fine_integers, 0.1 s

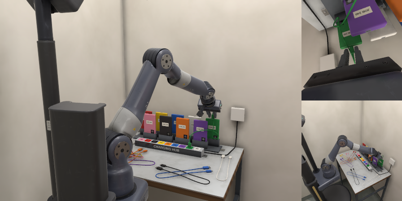R 644 -318 183, 68 -13 -72, 18 98 0, 20. Base. Camera -804 -391 590, 94 27 -22, 27 -96 -1
64399,-31796,18281,2175,23665,-876,1970,0,0,0

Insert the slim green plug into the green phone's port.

64240,-31767,18421,2169,23664,-877,2670,-8,-6,0
